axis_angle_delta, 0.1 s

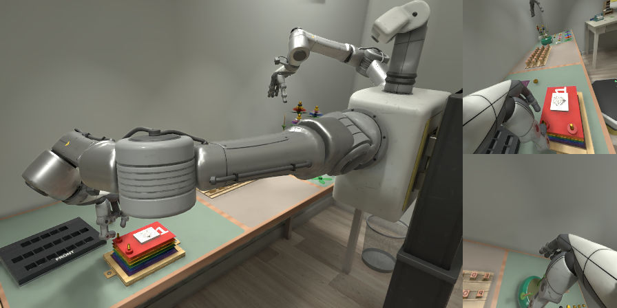R 602 -303 318, 1 0 -100, 87 -49 1, 104, tips 9 -10 133, 25 112 135, 7 113 135, -11 113 131. L 481 524 91, -22 -12 -97, -48 88 0, 15, tips 16 -29 122, 18 -73 124, 7 -47 78, -10 -43 70. Base. Camera -161 834 569, 62 -70 -36, -73 -68 5

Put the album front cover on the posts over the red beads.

right position: 0.0 0.0 0.0; rotation: 0.94 0.34 0.02 0.1
left position: 2.9 -2.8 0.8; rotation: 0.12 -0.13 -0.98 4.7; gripper: 3.0; thumb: -0.2 1.1 0.2; index: -0.2 -1.1 0.2; middle: 0.0 0.0 0.1; ring: 0.0 0.0 0.1
base: 0.0 0.0 0.0
